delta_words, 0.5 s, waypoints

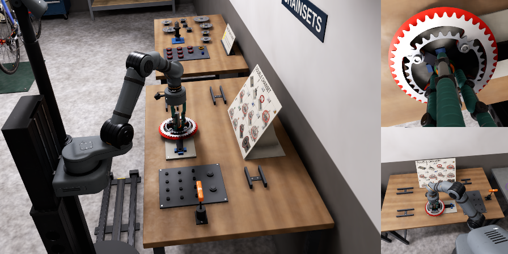R -115 1020 1508, 0 100 1, 57 1 -82, 36. Base. Camera 1070, -3 57 82, 100 5 0

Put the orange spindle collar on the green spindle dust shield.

R up 50
